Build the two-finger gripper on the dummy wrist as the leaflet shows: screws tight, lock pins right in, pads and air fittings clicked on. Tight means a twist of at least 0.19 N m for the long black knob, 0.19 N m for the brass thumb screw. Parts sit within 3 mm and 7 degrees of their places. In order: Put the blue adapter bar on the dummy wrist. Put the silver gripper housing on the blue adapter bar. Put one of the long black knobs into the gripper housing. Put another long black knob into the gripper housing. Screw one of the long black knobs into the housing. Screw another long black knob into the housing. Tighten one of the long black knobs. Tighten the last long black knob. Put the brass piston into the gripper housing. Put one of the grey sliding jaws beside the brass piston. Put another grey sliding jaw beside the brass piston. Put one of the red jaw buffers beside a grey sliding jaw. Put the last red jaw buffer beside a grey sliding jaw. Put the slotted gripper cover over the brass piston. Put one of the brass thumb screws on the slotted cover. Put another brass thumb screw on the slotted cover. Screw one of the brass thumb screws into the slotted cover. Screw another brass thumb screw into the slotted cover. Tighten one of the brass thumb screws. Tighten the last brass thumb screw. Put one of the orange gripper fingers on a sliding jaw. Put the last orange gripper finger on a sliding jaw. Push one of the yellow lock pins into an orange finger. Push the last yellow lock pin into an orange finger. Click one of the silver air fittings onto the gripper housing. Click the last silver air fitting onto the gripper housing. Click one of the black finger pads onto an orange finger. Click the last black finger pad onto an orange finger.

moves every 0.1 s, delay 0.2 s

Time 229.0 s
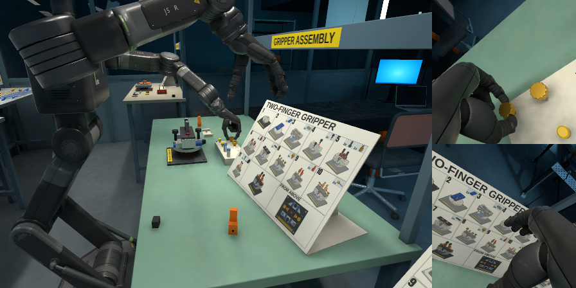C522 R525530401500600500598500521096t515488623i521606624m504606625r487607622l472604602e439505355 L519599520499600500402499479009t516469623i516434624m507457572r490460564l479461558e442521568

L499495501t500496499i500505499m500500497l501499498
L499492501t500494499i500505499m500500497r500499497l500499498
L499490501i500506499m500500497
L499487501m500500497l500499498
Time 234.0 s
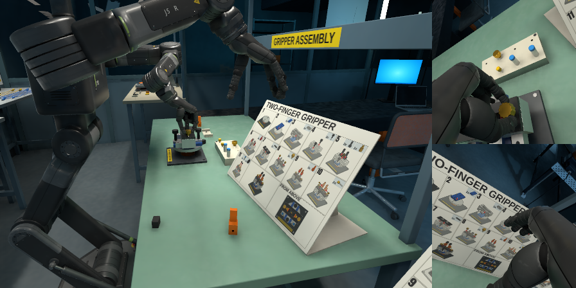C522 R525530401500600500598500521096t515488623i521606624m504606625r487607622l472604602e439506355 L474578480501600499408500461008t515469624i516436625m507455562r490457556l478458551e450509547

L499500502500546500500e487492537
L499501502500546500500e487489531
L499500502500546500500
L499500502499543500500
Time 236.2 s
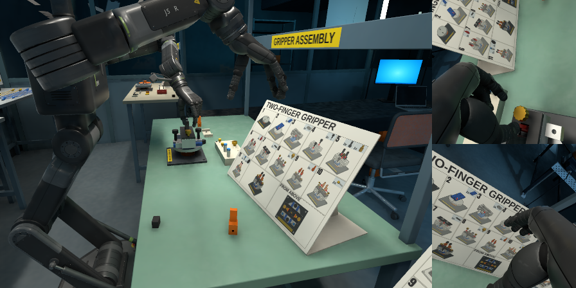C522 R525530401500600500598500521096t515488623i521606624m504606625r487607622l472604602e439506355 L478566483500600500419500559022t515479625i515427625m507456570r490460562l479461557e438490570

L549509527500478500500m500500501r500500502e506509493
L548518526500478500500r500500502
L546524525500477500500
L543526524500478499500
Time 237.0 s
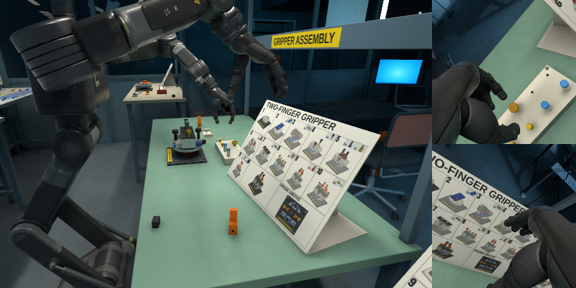C522 R525530401500600500598500521096t515488623i521606624m504606625r487607622l472604602e439506355 L513577502499600500400499502023t515480625i515426625m506457574r490460566l479461559e445502562

L512535508500488499500
L504524503500493499500
L500512501
hold
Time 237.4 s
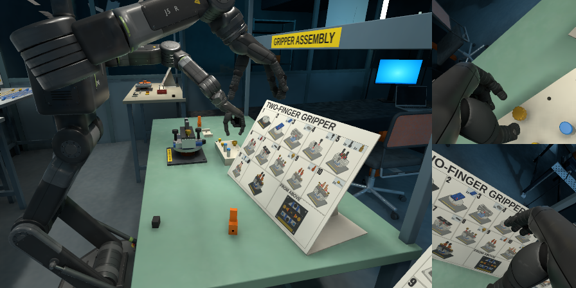C522 R525530401500600500598500521096t515488623i521606624m504606625r487607622l472604602e439506355 L521590507499600500402499482023t515480625i515426625m506457574r490460566l479461559e447510557

hold
hold
L499507501
L499513501t500496500i500502500
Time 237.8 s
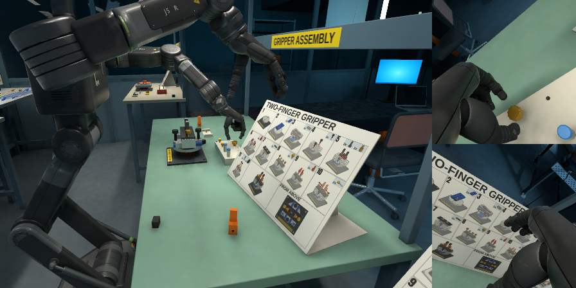C522 R525530401500600500598500521096t515488623i521606624m504606625r487607622l472604602e439506355 L521593507500600500402500479023t515480625i515426625m506457574r490460566l479461559e447513556

L499515500t500495500i500505500
L499509500500500500500
L499504500i500501500
L499501501t500493498i500505499m500500499r500500499
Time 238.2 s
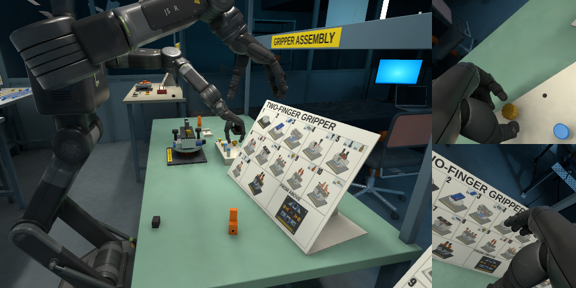C522 R525530401500600500598500521096t515488623i521606624m504606625r487607622l472604602e439506355 L522598507500600500402500479018t515476625i515429625m506457574r490460566l479461559e448516555

Lt500500499i500502500m500500501r500500501
Lt500498500r500500501
Lt500498501i500503501r500500501
Lt500497501i500504500
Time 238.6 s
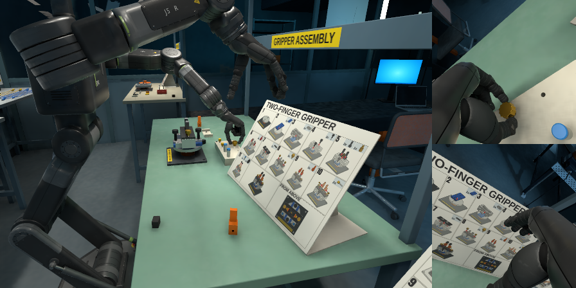C522 R525530401500600500598500521096t515488623i521606624m504606625r487607622l472604602e439506355 L522599507500600500402500479013t515472624i515432625m506457574r490460566l479461559e448517555

Lt500496500i500505500r500500499
Lt500500499i500506500
Lt500495499i500505499m500500499
Lt501490497i501510497m500500497r500500497l500500498
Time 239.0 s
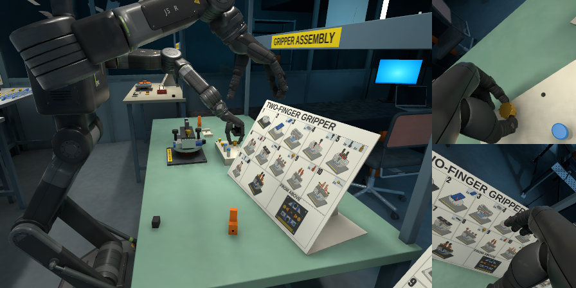C522 R525530401500600500598500521096t515488623i521606624m504606625r487607622l472604602e439506355 L522599507500600500402500479010t515471625i515434626m506457574r490460566l479461559e448517555

Lt501484496i502512496l501500497
Li502512496m500500497r500500497
L498497501m500500497r500500497l501499498
L498494501i502513496m500500497r500500497l501499498
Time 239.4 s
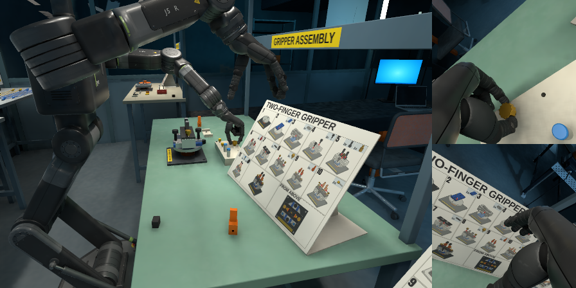C522 R525530401500600500598500521096t515488623i521606624m504606625r487607622l472604602e439506355 L522599507500600500402500479009t515470624i515436626m506457572r490460563l479461557e448517555

L499492501m500500497r500500497l500500498e502493497
L499490500m500500497r500500497l500500498
L499487500
L499484501m500500497r500499497l500499498
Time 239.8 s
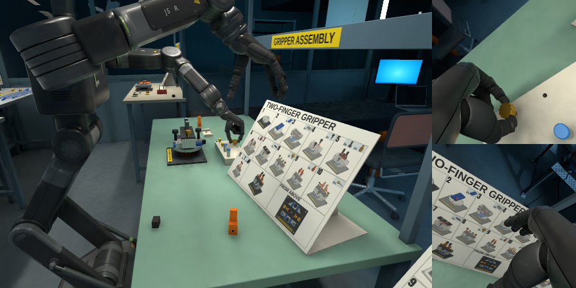C522 R525530401500600500598500521096t515488623i521606624m504606625r487607622l472604602e439506355 L522597507500600500402500479008t515470624i515436626m506456568r490460560l479460554e448515555

L499488501
Lm500500497l500499498
hold
Lm500499498r500499499l500499499
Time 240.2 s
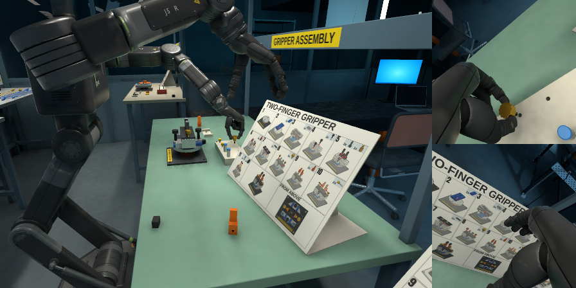C522 R525530401500600500598500521096t515488623i521606624m504606625r487607622l472604602e439506355 L522593507500600500402500479008t515470624i515436626m506456565r490459557l479459552e448512556

hold
L498493501500499500500
L496483501500498500500r499498499
L491471502500496500500
L482463503500493500500e495474510
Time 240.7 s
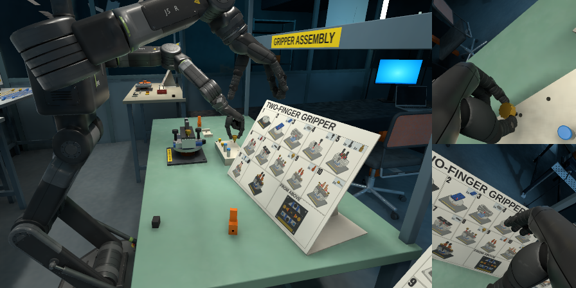C522 R525530401500600500598500521096t515488623i521606624m504606625r487607622l472604602e439506355 L521592507499600500402499479009t515470624i515436626m506455563r490458556l478458551e448512556

L472460504500490500500e493470513
L462462505500488500500e491470515
L456467506499488500500e490474516
L451473507499488500500e489475515
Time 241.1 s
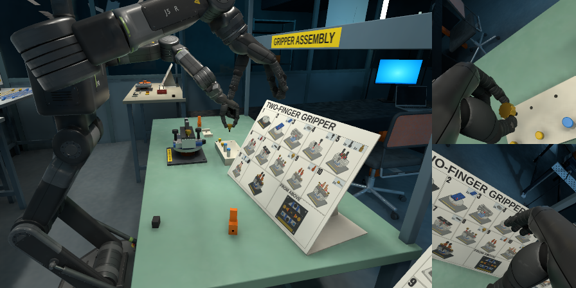C522 R525530401500600500598500521096t515488623i521606624m504606625r487607622l472604602e439506355 L514578508500600500405500469009t515470624i515436626m506455563r490457556l478458551e446503559

L449478507500488501500
L446481507500488501500
L446486507500488501500
L445490508500488501500e493488507
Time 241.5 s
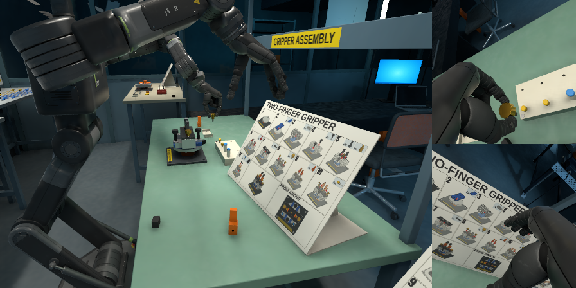C522 R525530401500600500598500521096t515488623i521606624m504606625r487607622l472604602e439506355 L495568510501600499411500454009t515470624i515436626m506455563r490457556l478458551e441493566

L448500507500488501500e497493502
L453511507500489500500
L465521505500491501500
L479526503500493501500
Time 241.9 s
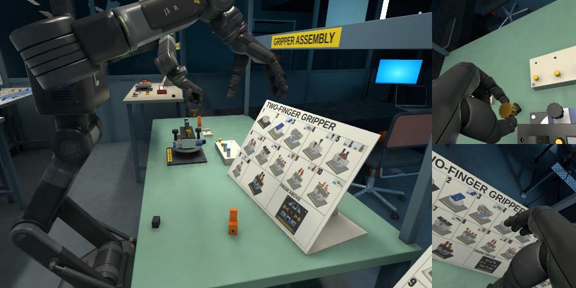C522 R525530401500600500598500521096t515488623i521606624m504606625r487607622l472604602e439506355 L475566512501600499420500440009t515470624i515436626m506455563r490457556l478458551e438488569

L490521502
L496512501
hold
hold
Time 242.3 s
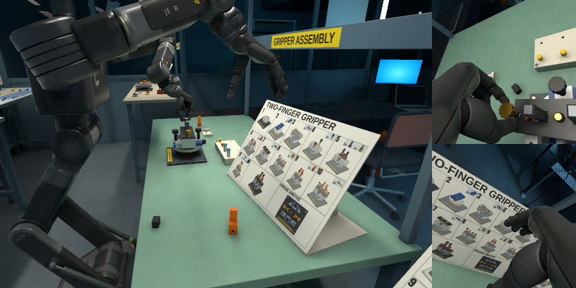C522 R525530401500600500598500521096t515488623i521606624m504606625r487607622l472604602e439506355 L468574513501600499425500434009t515470624i515436626m506455563r490457556l478458551e440494568

hold
L498500501500499499500
L499501501499499499500
L499502501
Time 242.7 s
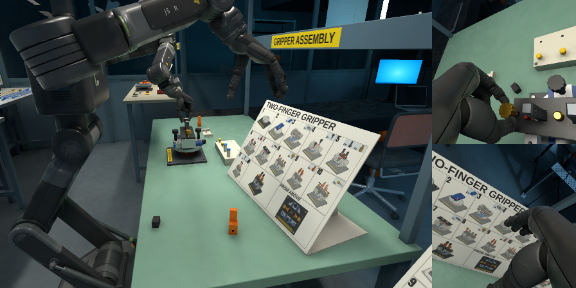C522 R525530401500600500598500521096t515488623i521606624m504606625r487607622l472604602e439506355 L468575512500600499425500434009t515470624i515436626m506455563r490457556l478458551e441495568

L499502501
L498503501
L498503501
hold
